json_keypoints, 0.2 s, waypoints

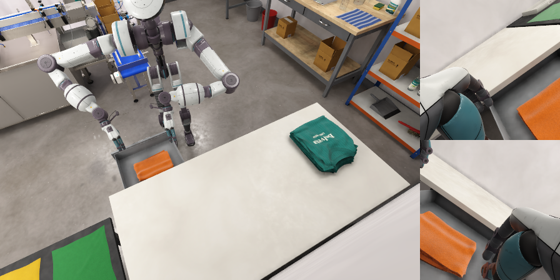R 588 -374 846, 34 11 -93, 89 29 36, 5, tips 22 45 153, 30 71 155, 6 70 155. L 610 -34 879, 18 -3 -98, -98 -9 -17, 69, tips 21 -13 153, 30 -103 155, 5 -103 154. Base. Camera 1588 61 2094, -58 10 -81, 24 97 -5
{"right": {"points": [547.2, -387.2, 958.1, 576.6, -377.5, 841.5, 599.0, -370.1, 850.5], "thumb": [21.8, 44.8, 153.1], "index": [30.1, 70.5, 154.6], "middle": [5.9, 70.5, 154.8]}, "left": {"points": [589.2, -29.7, 996.6, 566.7, -37.8, 870.8, 654.3, -29.7, 886.3], "thumb": [21.1, -13.4, 153.2], "index": [30.2, -103.1, 154.7], "middle": [5.5, -103.2, 154.3]}, "base": [0.0, 0.0, 0.000]}

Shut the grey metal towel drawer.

{"right": {"points": [489.4, -411.4, 952.4, 531.8, -397.1, 840.4, 551.8, -389.9, 851.5], "thumb": [21.6, 44.4, 153.0], "index": [30.1, 69.3, 154.1], "middle": [5.9, 70.5, 153.8]}, "left": {"points": [577.2, -16.5, 1006.6, 554.2, -24.5, 880.8, 642.3, -16.5, 896.2], "thumb": [21.2, -13.3, 153.2], "index": [30.1, -102.6, 154.7], "middle": [5.5, -102.8, 154.3]}, "base": [-0.5, -0.6, 0.000]}
